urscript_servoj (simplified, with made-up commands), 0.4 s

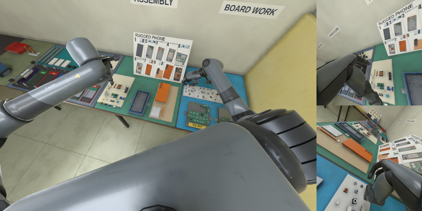R joints 5 40 5 88 70 -73 -56, 519 -407 53, 1 1 -100, 65 76 1, 7, tips 18 30 107, 25 63 109, 6 44 75, -13 40 67. L joints 56 52 -59 118 39 -83 74, 582 78 268, 0 0 -100, -100 0 0, 96, tips 17 13 122, 29 -106 123, 6 -107 125, -18 -107 121. Torso joints 760. Base. Camera 112 -22 676, 45 -16 -88, -34 -94 0
right: servoj([0.0789, 0.6896, 0.0799, 1.5442, 1.2143, -1.2811, -0.9752])
right: rq_move(237)
right: set_thumb([0.018, 0.030, 0.107])
right: set_index([0.025, 0.063, 0.109])
right: set_middle([0.006, 0.044, 0.075])
right: set_ring([-0.013, 0.040, 0.067])
left: servoj([0.9780, 0.9087, -1.0380, 2.0652, 0.6776, -1.4516, 1.2970])
left: rq_move(0)
left: set_thumb([0.017, 0.013, 0.122])
left: set_index([0.029, -0.106, 0.123])
left: set_middle([0.006, -0.107, 0.125])
left: set_ring([-0.018, -0.107, 0.121])
set_torso([0.760])
set_base([0.000, 0.000, 0.0000])

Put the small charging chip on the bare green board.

right: servoj([0.0866, 0.6890, 0.0744, 1.5269, 1.2190, -1.2817, -0.9958])
right: set_thumb([0.017, 0.031, 0.107])
right: set_ring([-0.013, 0.040, 0.066])
set_base([0.000, 0.000, 0.0004])
